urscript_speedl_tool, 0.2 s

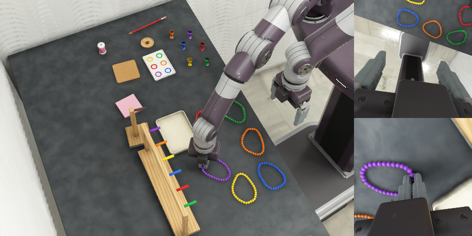R 44 1553 775, -1 100 -1, -98 -1 21, 7. L 274 1225 782, 0 100 0, -53 0 85, 94. Camera 1579, -2 85 52, 100 3 0

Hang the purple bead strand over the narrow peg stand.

speedl(in_tool([-0.001, -0.050, -0.195, -0.01, 0.02, -0.04]), a=5) # right
rq_move(255) # right
speedl(in_tool([0.000, 0.000, 0.000, 0.00, 0.00, 0.00]), a=5) # left
rq_move(0) # left
